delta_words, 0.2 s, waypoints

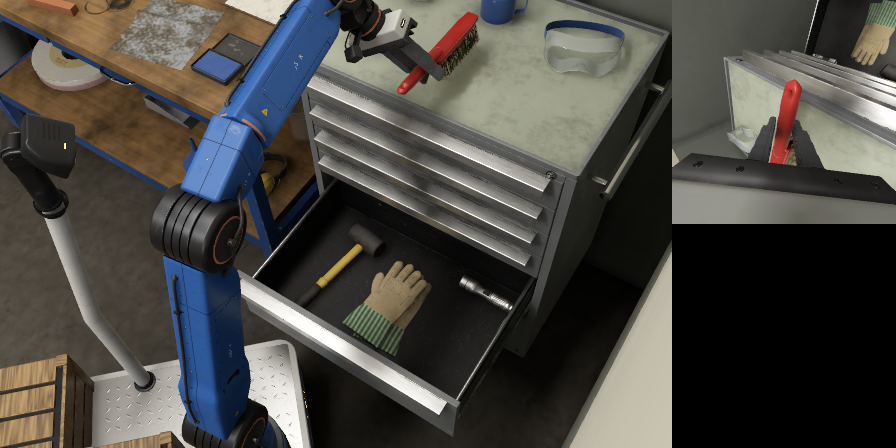R 94 1032 1056, 64 76 -3, -68 59 43, 30. Camera 2080, -8 82 56, 100 9 0

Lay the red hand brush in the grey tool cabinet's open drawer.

R left 2 up 1 near 5 cw 1 close 30
